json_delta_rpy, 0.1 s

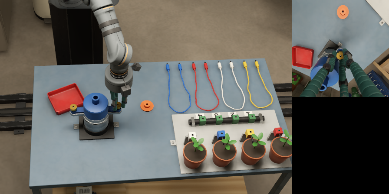R 625 173 149, 0 0 -100, 15 99 1, 24. Camera 1650 99 1634, -58 10 -81, 7 99 7

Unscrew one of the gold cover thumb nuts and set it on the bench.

{"arm": {"position": {"x": 0.2, "y": 0.9, "z": 1.0}, "rotation": {"roll": -0.1, "pitch": -0.1, "yaw": 12.9}, "grip": 0.13}}
